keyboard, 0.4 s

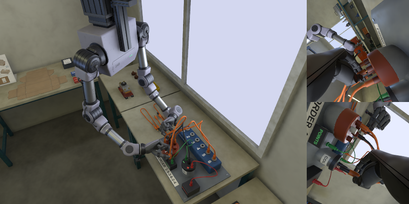R 31 974 706, 83 12 -54, 54 0 84, 10, tips 15 35 124, 22 60 125, 5 58 125, -12 43 56, -28 40 51. L 42 1021 879, 22 6 -97, 97 8 23, 7, tips 13 -34 125, 21 -57 126, 5 -56 125, -12 -43 56, -28 -40 51. Base. Camera 1983, -4 64 77, 100 6 0

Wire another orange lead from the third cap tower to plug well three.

R> x10 L> d1 f10 w2 x7 thumb 2 -9 -10 index 0 6 -5 middle 0 6 -5
